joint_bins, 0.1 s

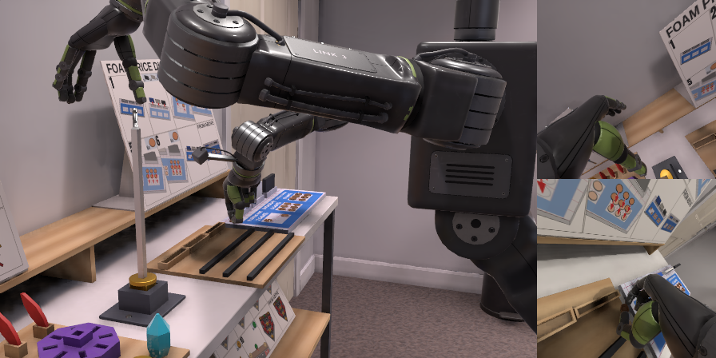R joints 75 27 -92 102 48 -108 129, 483 -145 25, 0 0 -100, 55 -83 -1, 6, tips 18 31 107, 18 60 109, 6 44 67, -10 42 60, -22 41 54. L joints 102 40 -71 91 71 -92 47, 563 191 324, 0 0 -100, -100 0 0, 96, tips 15 12 123, 21 -106 124, 4 -106 125, -13 -107 122, -28 -104 102. Torso joints 354. Base. Camera 45 958 395, 30 -93 -22, -95 -31 1

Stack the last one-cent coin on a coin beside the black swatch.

131 133 125 138 128 130 125 7 128 128 128 128 128 128 128 128 128 128 128 128 128 128 128 128 128 128 128 128 128 128 255 128 128 128 128 128 128 128 128 128 128 128 128 128 128 128 128 128 128 128
